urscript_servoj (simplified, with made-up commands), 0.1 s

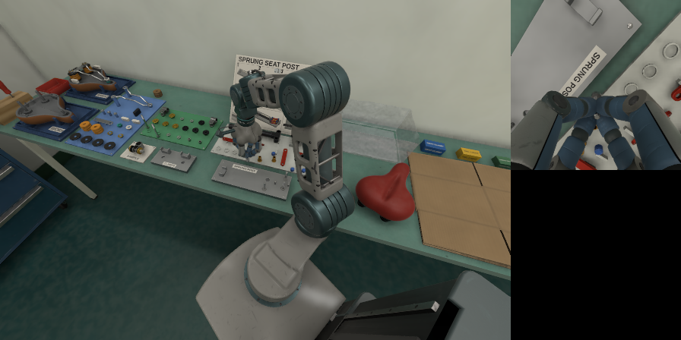R joints 84 -76 17 108 0 55 54, 443 -219 856, 1 0 -100, 46 -89 1, 2, tips 0 -9 157, 11 0 157, 0 12 157, -10 0 157. Torso joints 500. Camera -2 115 1465, 47 -39 -79, -64 -77 0
servoj([1.4622, -1.3202, 0.2960, 1.8837, 0.0057, 0.9516, 0.9496])
rq_move(252)
set_thumb([0.000, -0.009, 0.157])
set_index([0.011, 0.000, 0.157])
set_middle([0.000, 0.012, 0.157])
set_ring([-0.010, 0.000, 0.157])
set_torso([0.500])

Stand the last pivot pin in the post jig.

servoj([1.5531, -1.3869, 0.1729, 2.0540, 0.0016, 0.9116, 0.9288])
rq_move(255)
set_thumb([0.000, 0.002, 0.150])
set_index([-0.007, 0.000, 0.146])
set_middle([0.000, -0.006, 0.146])
set_ring([0.008, 0.000, 0.146])
